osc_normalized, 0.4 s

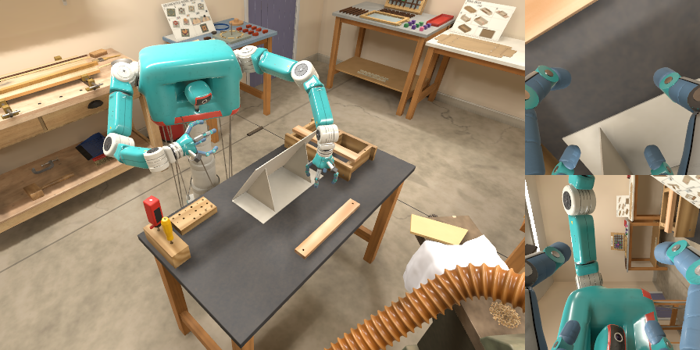R 446 -12 346, -41 91 1, -65 -29 -70, 92, tips 0 -53 123, 53 0 123, 0 53 123, -53 0 123. L 585 410 139, 1 0 -100, 71 -71 0, 92, tips 0 52 123, 52 0 123, 0 -53 123, -52 0 123. Base. Camera 1484 -154 1033, -72 25 -65, 32 95 1

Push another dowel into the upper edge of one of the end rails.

[-0.004, -0.004, -0.001, 0.000, 0.000, 0.000, -0.46, 0.000, 0.000, 0.000, 0.000, 0.000, 0.000, 0.000, 0.000, 0.000, 0.000, 0.000, 0.000, 0.003, -0.001, -0.001, 0.000, 0.000, 0.000, -0.45, 0.000, 0.000, 0.000, 0.000, 0.000, 0.000, 0.000, 0.000, 0.000, 0.000, 0.000, 0.000, -0.045, 0.076, -0.387]
